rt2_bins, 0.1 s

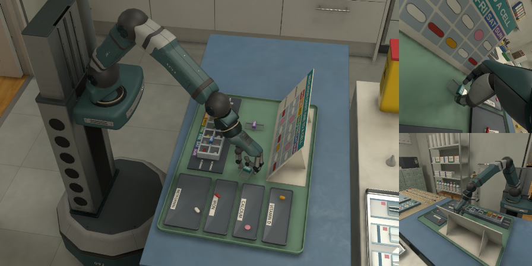R 632 -277 25, -4 -12 -99, 96 -29 0, 20, tips 15 23 124, 15 71 125, 6 43 74. Base. Camera 780 -1377 1275, -19 69 -70, 97 23 -3

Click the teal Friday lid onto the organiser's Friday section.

0 128 128 128 128 128 128 213 128 132 128 128 125 128 128 128 128 128 128 128
